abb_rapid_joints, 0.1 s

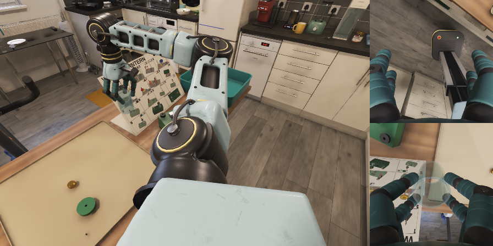R joints 65 102 -57 94 -85 97 105, 346 -573 258, 1 0 -100, 36 93 0, 36, tips 19 -26 131, 19 26 131, -19 26 131, -19 -26 131. L joints 125 68 -94 129 -61 104 -26, 328 226 345, 0 0 -100, 0 -100 0, 112, tips 19 66 131, 19 -66 131, -19 -66 131, -19 66 131. Torso joints 798. Base. Head -83 44. Camera 62 -83 622, 9 -71 -69, -99 -12 0
T_ROB_R: MoveAbsJ [65.2,101.9,-57.3,93.5,-84.6,97.4,104.7], vmax, fine, tool0;
T_ROB_R: g_MoveTo 35.7;
T_ROB_R: Set_thumb [19.2,-25.5,130.7];
T_ROB_R: Set_index [18.6,26.4,130.9];
T_ROB_R: Set_middle [-18.6,25.9,131.0];
T_ROB_R: Set_ring [-18.6,-25.5,131.2];
T_ROB_L: MoveAbsJ [125.2,67.9,-93.6,128.8,-60.9,103.8,-25.9], vmax, fine, tool0;
T_ROB_L: g_MoveTo 111.7;
T_ROB_L: Set_thumb [18.6,66.1,131.0];
T_ROB_L: Set_index [18.6,-66.1,131.0];
T_ROB_L: Set_middle [-18.6,-66.1,131.0];
T_ROB_L: Set_ring [-18.6,66.1,131.0];
Set_torso [797.7];
Set_base [0.0,0.0,0.0];
Set_head [-83.1,43.9];

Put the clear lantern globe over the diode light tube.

T_ROB_R: MoveAbsJ [68.1,114.1,-63.9,92.3,-80.5,95.1,101.1], vmax, fine, tool0;
T_ROB_R: g_MoveTo 20.8;
T_ROB_R: Set_thumb [18.9,-14.8,127.9];
T_ROB_R: Set_index [18.6,8.7,126.0];
T_ROB_R: Set_middle [-18.6,8.3,126.2];
T_ROB_R: Set_ring [-18.6,-8.8,126.3];
T_ROB_L: MoveAbsJ [125.1,67.9,-93.8,128.9,-61.2,103.6,-25.9], vmax, fine, tool0;
Set_torso [798.8];
Set_head [-82.9,43.9];
